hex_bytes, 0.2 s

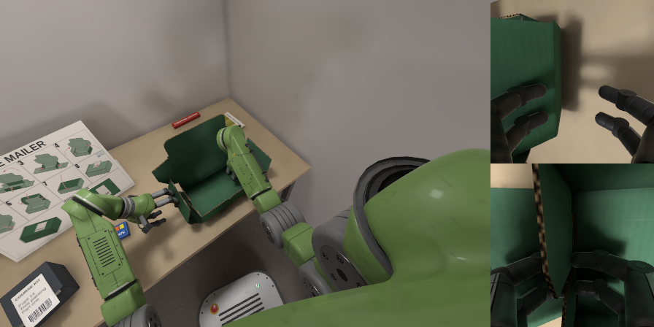R -14 709 464, 13 99 11, -78 17 -60, 0, tips 18 -9 127, 18 6 125, -18 8 127, -18 -8 125. L -272 648 272, 43 84 33, -66 55 -52, 58, tips 18 37 138, 18 -37 137, -18 -37 137, -18 37 137. Base. Camera 717, 0 81 59, 100 0 0

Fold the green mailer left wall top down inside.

800800800800800800FFF80080080080080080080080080080080080082F6BC8C88207F7803A538007A37F18008847F48008827F680078C7F5800800800
